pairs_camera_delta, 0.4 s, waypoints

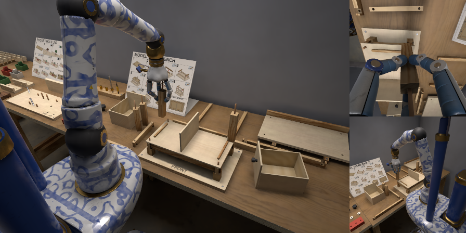R -68 -84 978, 3 82 57, 83 -33 44, 20, tips 0 -10 145, 8 6 147, -30 17 149. Base. Camera 697, -5 -82 -56

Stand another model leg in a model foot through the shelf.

position x=+18 y=+9 z=+6 rotation rx=+0.5 ry=+3.4 rz=+2.0 grip=-15 thumb thumb_x=+0 thumb_y=+1 thumb_z=-1 index index_x=-2 index_y=+1 index_z=-1 middle middle_x=+5 middle_y=-3 middle_z=-1 | base forward=+0 left=+0 turn_left=+0.0
